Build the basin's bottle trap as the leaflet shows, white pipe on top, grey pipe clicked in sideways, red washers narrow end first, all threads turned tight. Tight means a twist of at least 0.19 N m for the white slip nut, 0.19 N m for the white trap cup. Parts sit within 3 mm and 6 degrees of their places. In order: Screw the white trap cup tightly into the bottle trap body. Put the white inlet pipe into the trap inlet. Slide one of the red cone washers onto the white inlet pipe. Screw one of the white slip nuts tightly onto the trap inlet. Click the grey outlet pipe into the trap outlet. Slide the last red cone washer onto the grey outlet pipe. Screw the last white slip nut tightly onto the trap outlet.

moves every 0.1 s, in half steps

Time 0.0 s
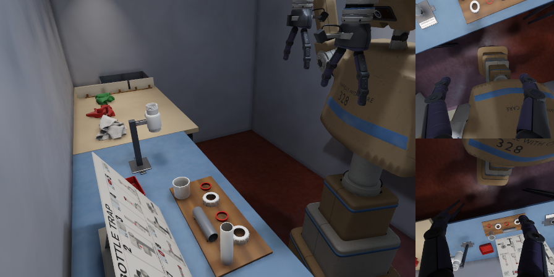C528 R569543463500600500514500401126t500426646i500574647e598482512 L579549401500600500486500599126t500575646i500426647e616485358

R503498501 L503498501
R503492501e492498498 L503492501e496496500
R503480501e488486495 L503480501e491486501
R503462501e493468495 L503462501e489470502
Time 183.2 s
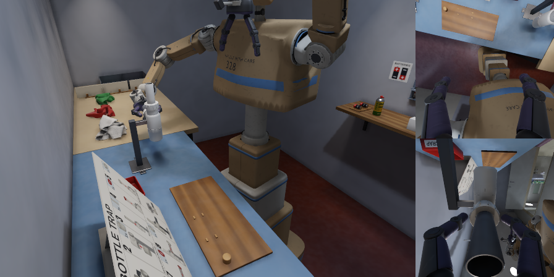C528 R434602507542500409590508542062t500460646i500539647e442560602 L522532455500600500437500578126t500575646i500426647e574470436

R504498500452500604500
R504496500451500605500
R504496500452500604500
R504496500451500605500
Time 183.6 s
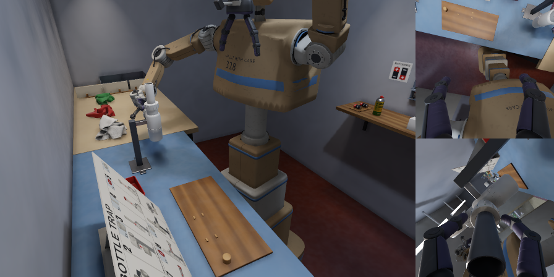C528 R434602508542500409556579526062t500460646i500539647e441559600 L522532455500600500437500578126t500575646i500426647e574470436

R503496501449500606500
R503498498449500604500
R503498498451502605500
R504496500451502605500
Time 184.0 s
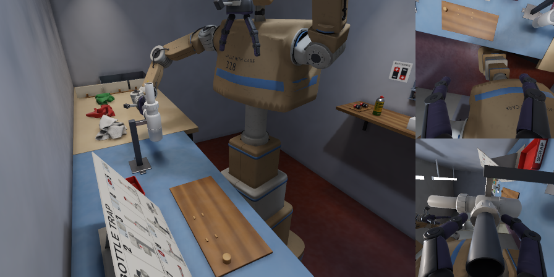C528 R434602507542499409495600497062t500460646i500539647e439559597 L522532455500600500437500578126t500575646i500426647e574470436

R504496500451500605500
R504496500451500605500
R504496500454500599500t500506500i500495500
R504496500467500570500t500510500
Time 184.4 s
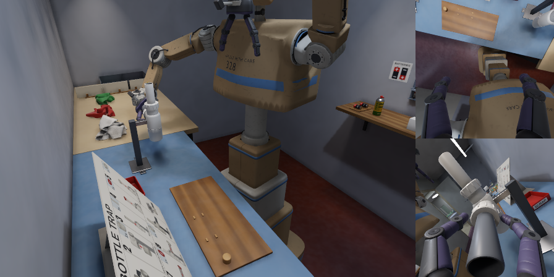C528 R434602508542499409431565468060t500461646i500538647e438559594 L522532455500600500437500578126t500575646i500426647e574470436

R504496500485500537500t500505500i500495500
R504496500495500512500i500500499
Rt500506499i500489498
Rt500515497i500477495
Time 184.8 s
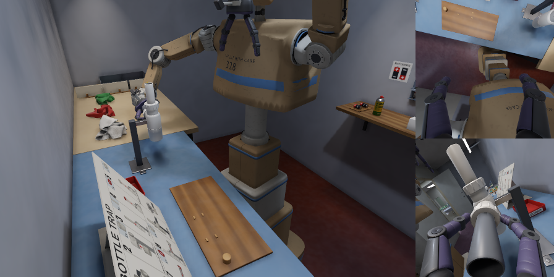C528 R434602507542500409422551464053t500466646i500536646e438558593 L522532455500600500437500578126t500575646i500426647e574470436

Rt500520494i500469491
hold
Rt500521494i500469491
R504496502
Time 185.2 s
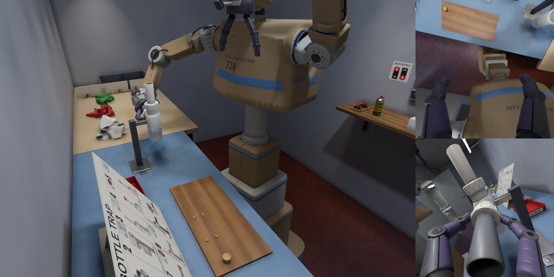C528 R434602507542500409422551464049t500468645i500534646e438559593 L522532455500600500437500578126t500575646i500426647e574470436

hold
hold
R502496503514500469500
R504496502530500436500
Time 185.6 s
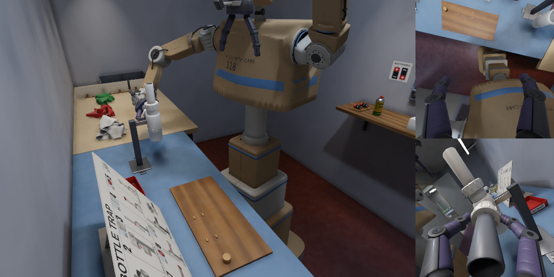C528 R434602507542500409430563467049t500468646i500534646e438559594 L522532455500600500437500578126t500575646i500426647e574470436

R504496502541500411500
R504496502547500398500
R504496502550500392500
R504496502550498392500
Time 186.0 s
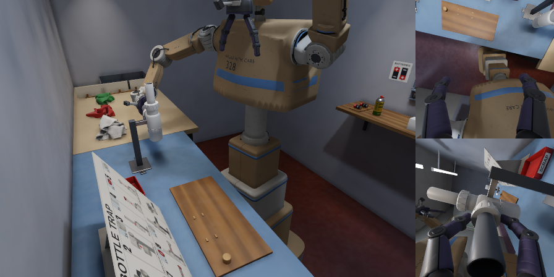C528 R434602507542499409489599495049t500468645i500534646e439559597 L522532455500600500437500578126t500575646i500426647e574469436

R504496502550498392500e504504507
R505496501552500391500
R506496503550500392500
R506496503550500392500
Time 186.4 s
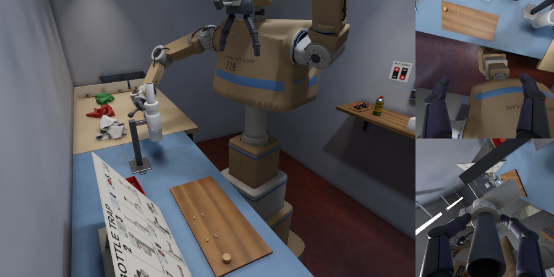C528 R434602507541499409559576526049t500468646i500534646e440559600 L522532455500600500437500578126t500575646i500426647e574470436

R506496503550498392500
R506494503551498389500
R506494503551498389500
R506494503552498391500
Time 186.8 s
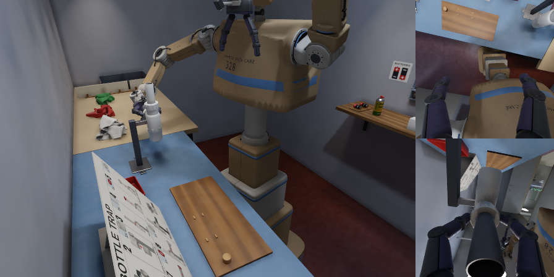C528 R434602507542500409591502542049t500467646i500533646e442561602 L522532455500600500437500578126t500575646i500426647e574470436

R505494501549498395500
R505492501550500392500
R504492502550500392500
R504492502548498393500
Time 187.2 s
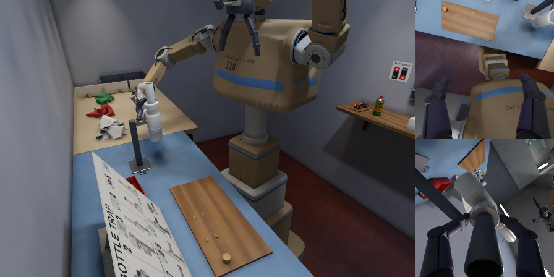C528 R434602507541500409563428528049t500467646i500532647e444562604 L522532455500600500437500578126t500575646i500426647e574470436

R504494502548498393500
R504494502549500390500i500472491
R504494502548500393500e502504499
R504494502549500390500
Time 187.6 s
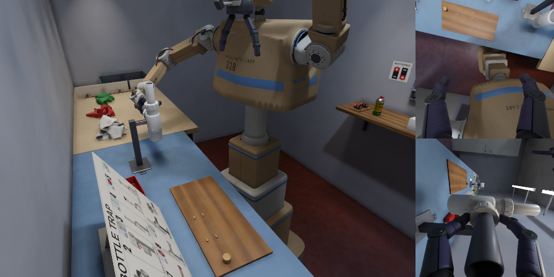C528 R434602507542500409493400497049t500466646i500532647e445563605 L522532455500600500437500578126t500575646i500426647e574470436

R503494501549498390500
R503494501548498393500
R504494502549498390500
R504494502548500396500
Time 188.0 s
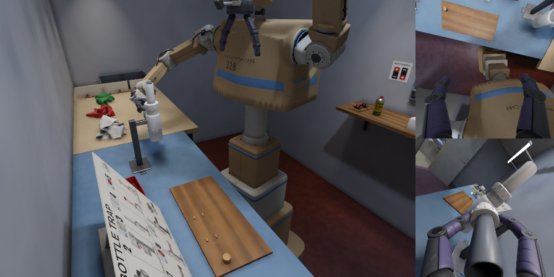C528 R435601507542499409430437468049t500467646i500532647e446565605 L522532455500600500437500578126t500575646i500426647e574469436

R501498502534500431500
R500500500515500470500
hold
hold
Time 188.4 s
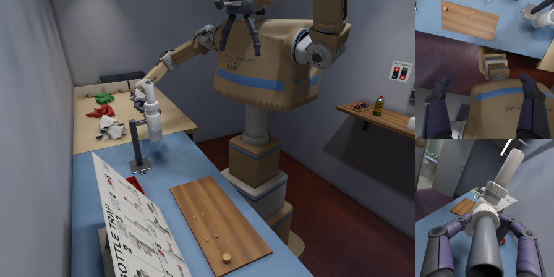C528 R435601507543499409419455462047t500468646i500532646e446566605 L522532455500600500437500578126t500575646i500426647e573470436

Rt500516496i500478494
R498504501t500505499i500492499
R495504507t500499500i500501500
R493504516t500497500i500503500
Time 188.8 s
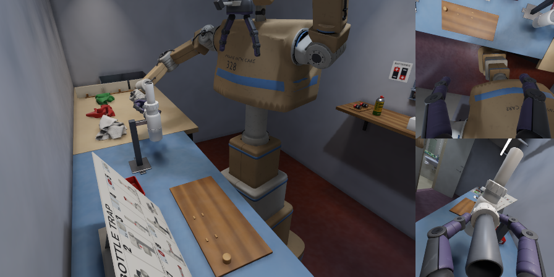C528 R434601508542499409418456462052t500466646i500534647e446566605 L522532455500600500437500578126t500575646i500426647e573470436

R487500533t500496500i500504500
R482496548t500485500i500515500
R474496566t500487500i500513500
R469496581
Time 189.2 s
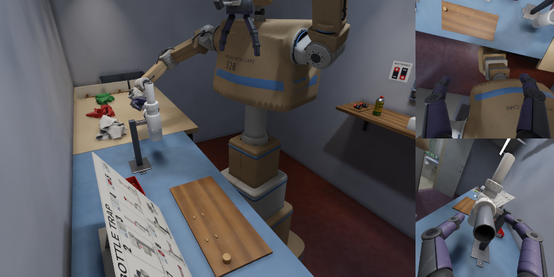C528 R429602519542500409418457462078t500453646i500547647e447564608 L522532456500600500437500578126t500575646i500426647e574470436

R473498585
R486496580i500501500
R514496571
R535496563
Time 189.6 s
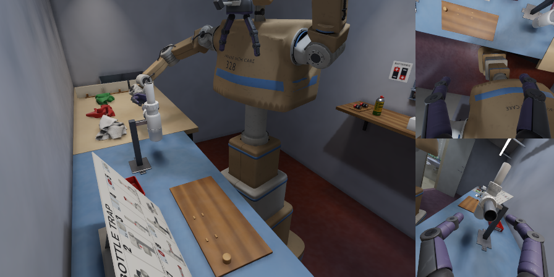C528 R427602535542500409418457462080t500452646i500548647e449560613 L522532455500600500437500578126t500575646i500426647e574470436

R543498549
R533496532
R520496514
R509496504
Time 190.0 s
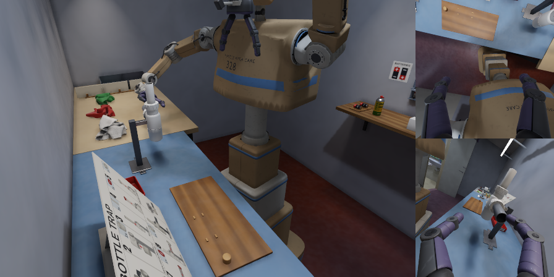C528 R433602541542500409418457462080t500452646i500548647e453558619 L522532455500600500437500578126t500575646i500426647e574470436

R504496500
hold
hold
hold
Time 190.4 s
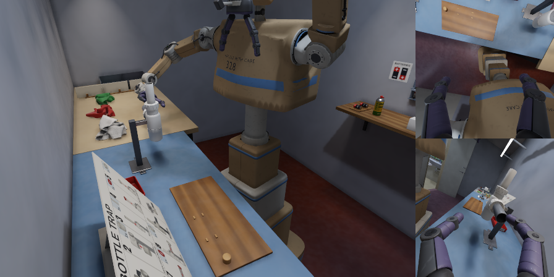C528 R432602541542500409418457462080t500452646i500548647e453558619 L522532455500600500437500578126t500575646i500426647e574470436

hold
hold
hold
hold
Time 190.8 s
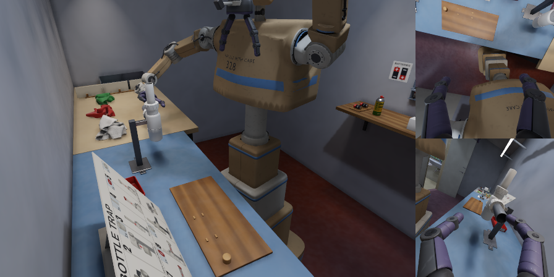C528 R432602541542500409418457462080t500452646i500548647e453558619 L522532455500600500437500578126t500575646i500426647e574470436

hold
hold
hold
hold
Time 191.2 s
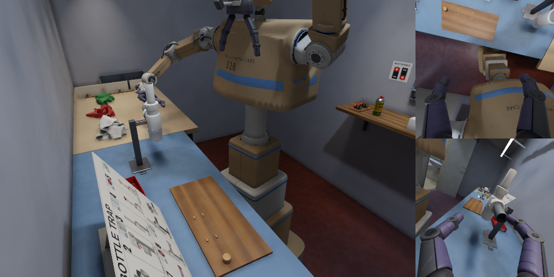C528 R432602541542500409418457462080t500452646i500548647e453558619 L522532455500600500437500578126t500575646i500426647e574470436

hold
hold
hold
hold
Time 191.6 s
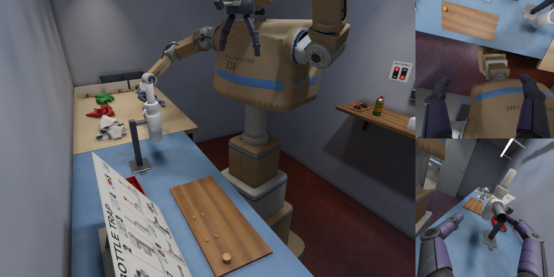C528 R432602541542500409418457462080t500452646i500548647e453558619 L522532455500600500437500578126t500575646i500426647e574470436

done
